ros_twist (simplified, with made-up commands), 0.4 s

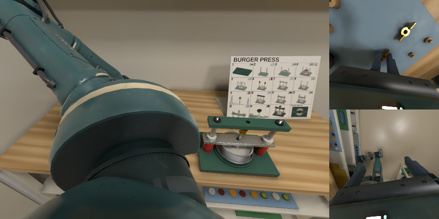R 307 -281 263, 0 0 -100, 0 -100 0, 110. L 53 549 23, 0 1 -100, 1 -100 -1, 16. Base. Head 72 39. Camera 55 81 483, 23 74 -64, 95 -30 0

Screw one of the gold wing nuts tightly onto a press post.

right_twist: {linear: {x: 0.000, y: 0.000, z: 0.000}, angular: {x: 0.00, y: 0.00, z: 0.00}}
right_gripper: {position: 0.110}
left_twist: {linear: {x: 0.001, y: 0.000, z: 0.044}, angular: {x: 0.00, y: 0.00, z: 0.00}}
left_gripper: {position: 0.000}
cmd_vel: {linear: {x: 0.000, y: 0.000}, angular: {z: 0.000}}
head: {pan: 0.00, tilt: 0.00}
